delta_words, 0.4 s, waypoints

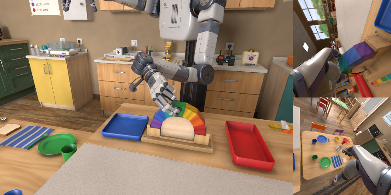R -275 -58 842, 0 100 0, -84 0 -54, 96, tips 15 -12 123, 21 106 124, 4 106 125, -13 107 122, -28 104 102. L 103 267 557, 80 56 -22, 26 2 97, 48, tips 13 -14 124, 24 -77 126, 6 -78 125, -10 -43 56, -22 -42 51. Base. Camera 400, 0 38 92, 100 0 0

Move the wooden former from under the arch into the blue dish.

R right 0 L left 13 up 44 away 18 tipnear 1 cw 12 tipright 3 open 9t502504500i500495499m500495500r500502508l501503509 B500500500
